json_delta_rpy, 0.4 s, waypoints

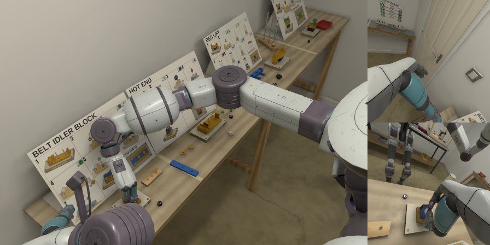R 758 -29 68, 0 -2 -100, -76 65 -1, 0, tips 24 43 133, 28 69 135, 9 55 80. L 697 343 424, 66 -44 -61, -42 -89 19, 119, tips 21 13 152, 30 -130 154, 6 -130 154. Base. Camera 294 543 1017, 31 -69 -65, -91 -41 0

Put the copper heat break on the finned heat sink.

{"right": {"position": {"x": 1.1, "y": -2.7, "z": -2.2}, "rotation": {"roll": 1.0, "pitch": 0.1, "yaw": -47.3}, "thumb": {"thumb_x": 1.2, "thumb_y": 6.6, "thumb_z": -2.2}, "index": {"index_x": 1.7, "index_y": -8.0, "index_z": -5.0}, "middle": {"middle_x": 0.0, "middle_y": -0.2, "middle_z": -0.2}}, "left": {"position": {"x": 0.2, "y": -0.2, "z": 0.1}, "rotation": {"roll": 0.1, "pitch": 0.0, "yaw": 0.1}}, "base": {"forward": 0.0, "left": -0.1, "turn_left": 0.0}}
